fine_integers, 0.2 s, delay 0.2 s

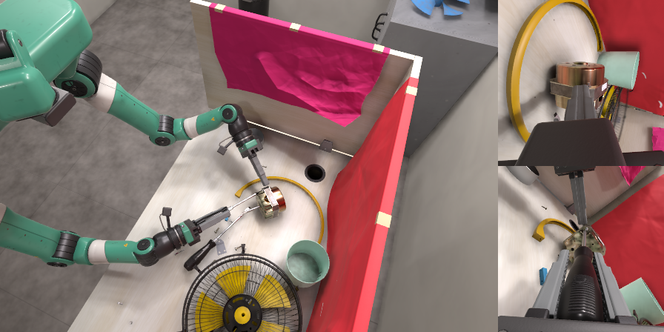R 429 108 824, 58 81 -10, 59 -34 73, 32. L 507 253 828, 70 -51 -50, 44 -24 87, 0. Base. Camera 641 -186 1714, -20 46 -86, 92 39 0
42909,10843,82381,-14334,-17518,-20526,3174,50703,25343,82807,18707,10286,5203,0,0,0,0

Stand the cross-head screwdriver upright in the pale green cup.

42887,10825,82405,-14334,-17518,-20527,2248,50709,25344,82812,18706,10286,5203,0,0,4,0
